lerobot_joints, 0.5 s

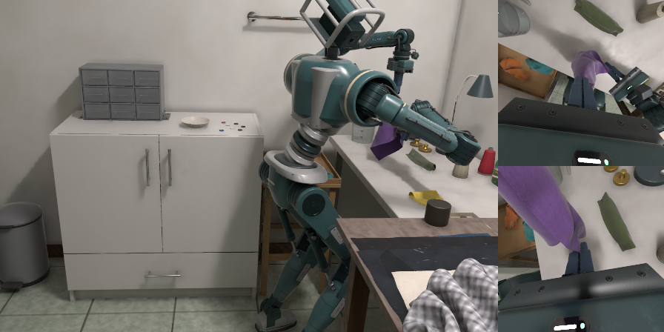R joints 59 38 -71 122 58 -58 15, 415 11 901, 30 63 -72, 90 -43 1, 2. L joints 113 33 -89 100 -69 99 -114, 424 113 1079, 0 0 -100, -4 -100 0, 1. Torso joints 348. Base. Camera -842 -1400 1416, 36 87 -35, 93 -37 4
{"right_j1.pos": 59.1, "right_j2.pos": 38.1, "right_j3.pos": -71.0, "right_j4.pos": 122.4, "right_j5.pos": 57.7, "right_j6.pos": -58.4, "right_j7.pos": 15.2, "right_grip.pos": 2, "left_j1.pos": 113.0, "left_j2.pos": 33.2, "left_j3.pos": -89.2, "left_j4.pos": 99.8, "left_j5.pos": -68.5, "left_j6.pos": 99.4, "left_j7.pos": -113.5, "left_grip.pos": 1, "t1.pos": 348.4, "forward.pos": 0.0, "left.pos": 0.0, "turn_left.pos": 0.0}

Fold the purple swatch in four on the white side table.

{"right_j1.pos": 71.4, "right_j2.pos": 39.0, "right_j3.pos": -69.5, "right_j4.pos": 125.0, "right_j5.pos": 73.8, "right_j6.pos": -74.1, "right_j7.pos": 15.2, "right_grip.pos": 1, "left_j1.pos": 112.6, "left_j2.pos": 34.4, "left_j3.pos": -89.1, "left_j4.pos": 101.4, "left_j5.pos": -68.8, "left_j6.pos": 99.2, "left_j7.pos": -114.7, "left_grip.pos": 0, "t1.pos": 347.3, "forward.pos": -0.1, "left.pos": 0.0, "turn_left.pos": 0.0}
